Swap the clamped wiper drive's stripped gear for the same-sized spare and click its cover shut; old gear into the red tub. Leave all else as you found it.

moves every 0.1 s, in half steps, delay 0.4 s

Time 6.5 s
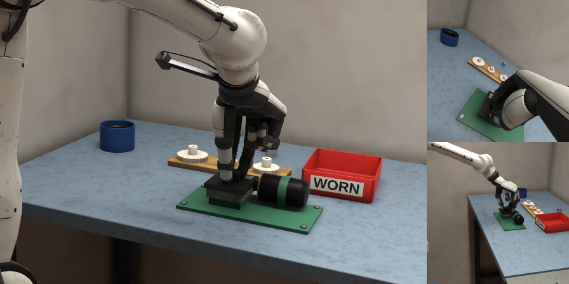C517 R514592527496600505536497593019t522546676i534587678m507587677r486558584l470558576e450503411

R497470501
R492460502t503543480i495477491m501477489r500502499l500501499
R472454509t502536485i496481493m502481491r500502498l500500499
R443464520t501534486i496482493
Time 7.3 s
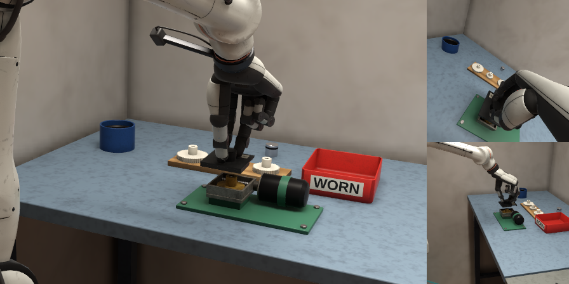C517 R510582529496600505536496593018t523547676i534586678m508588678r486561579l468560572e448502409

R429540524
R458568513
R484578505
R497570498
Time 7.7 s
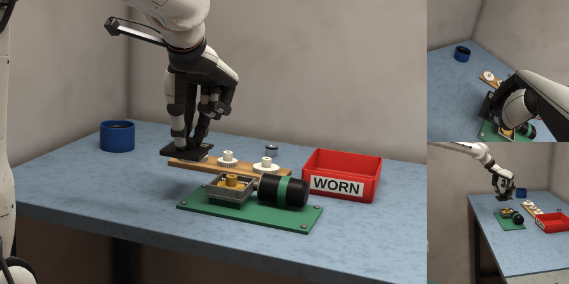C517 R490581536497600505536497593018t523547676i534586678m507588678r485562579l468559572e445502407

R499550497
R502532497
R501518498
R501504498
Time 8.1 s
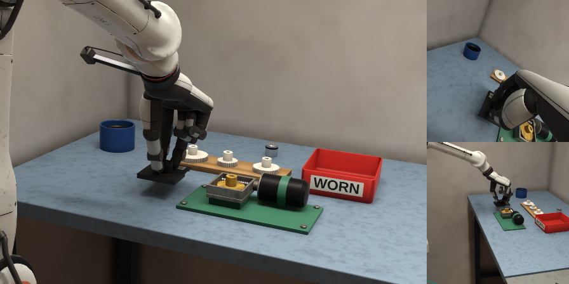C517 R482595539497600505536497593018t523548676i535586678m507588678r485562579l468559572e446502410

hold
hold
Rt503548477
Rt501526491i497486495m501486494
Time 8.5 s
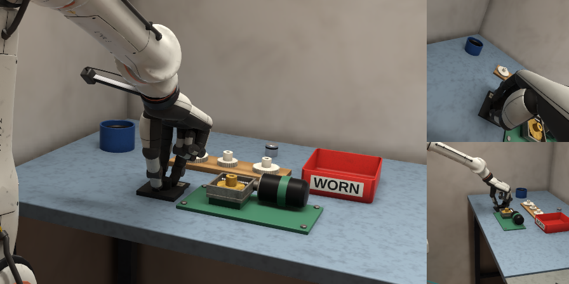C517 R482602539496600505536497593018t523548676i535586678m507588678r485562579l468559572e446503412

Rt501500500i500499500m500499500
Rt500499500i500501500m500501500
Rt500499500i500502500m500502500
Rt500499500i499502500m500502500
Rt500498500i499502500m500502500
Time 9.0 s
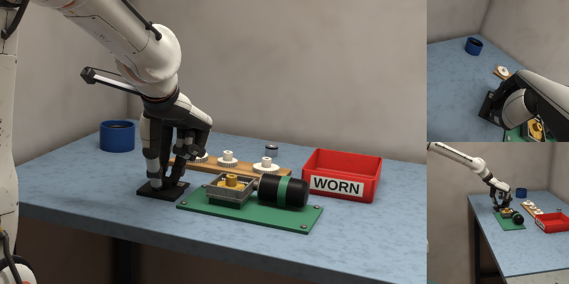C517 R482602539496600505536497593018t522547676i535586678m507588678r485562579l468559572e446503412

Rt499493500i499506500m500506500r500498505l501498505
Rt499493500i499507500m501507500l501498504
Rt499496500i499504500m502504500r500497510l501497508
Rm502499500r500499506l501499505
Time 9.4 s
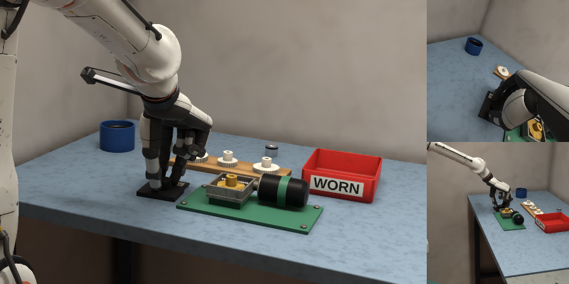C517 R482602539496600505536497593024t523544676i535589678m507590678r485562579l468559572e446503412

R501488498t500501500i500499500r500501505l501500505
R501468498r500500503l501500502
R509444496r500500503l501500502
R523426492l500500502
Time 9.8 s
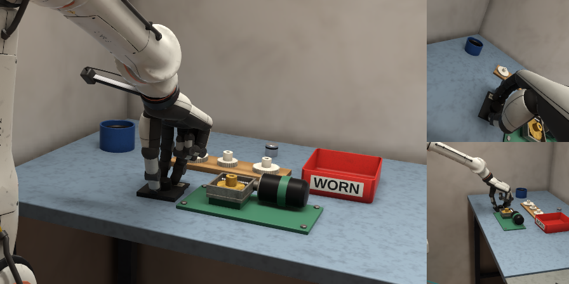C517 R482602539496600505536497593037t522538676i534595678m508597678r485559585l469557577e446503412

R548432481r500499502l500500502
R577452470
R598476461r500499501l501499501
R600492460r500499501l501499501
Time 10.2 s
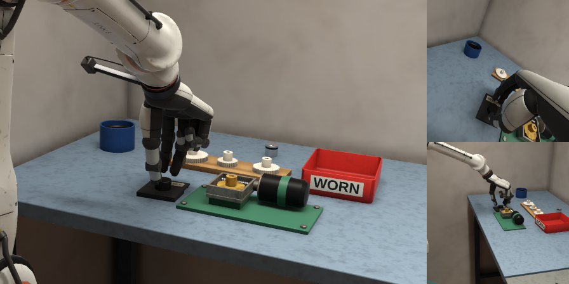C517 R483595539497600505536496593035t522539676i534595678m509594678r486559591l469556582e446502410

R590504463
R570510470
R546510480
R518506492
